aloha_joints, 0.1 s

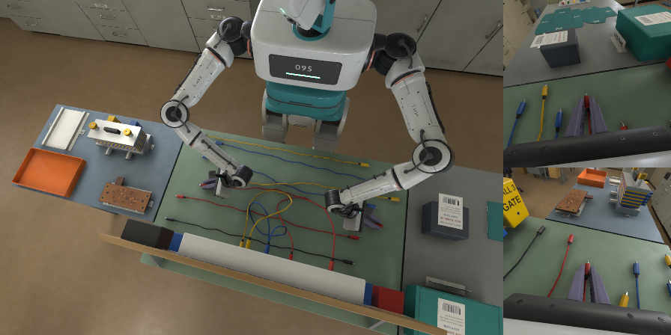R joints 75 30 -114 92 55 -101 -23, 445 -326 17, 7 -70 -71, -100 -10 -1, 13. L joints 83 29 -126 89 65 -93 -20, 446 357 17, 1 71 -71, 100 -1 0, 13. Torso joints 390. Base. Camera 697 63 1096, -32 -19 -93, -25 96 -11
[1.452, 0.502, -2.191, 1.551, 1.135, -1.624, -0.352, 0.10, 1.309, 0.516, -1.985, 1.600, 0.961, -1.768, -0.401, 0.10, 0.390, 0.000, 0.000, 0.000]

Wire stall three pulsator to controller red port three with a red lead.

[1.483, 0.512, -2.182, 1.611, 1.141, -1.657, -0.342, 0.00, 1.331, 0.522, -1.975, 1.632, 0.973, -1.795, -0.405, 0.00, 0.390, 0.000, 0.000, 0.000]
